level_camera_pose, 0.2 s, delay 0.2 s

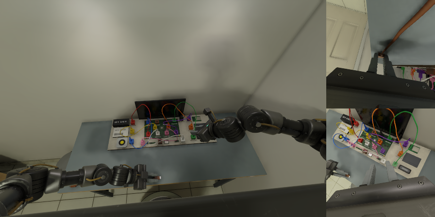R 163 602 330, -41 81 42, 71 0 70, 29. L -42 807 150, 78 62 7, -9 0 100, 16. Base. Head -5 52. Camera 825, 0 79 62, 100 0 0
R541650332459581542571500570029 L489702288578562507491500600016 B500500500 E500500

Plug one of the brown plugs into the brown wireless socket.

L489694288578562507491500600000
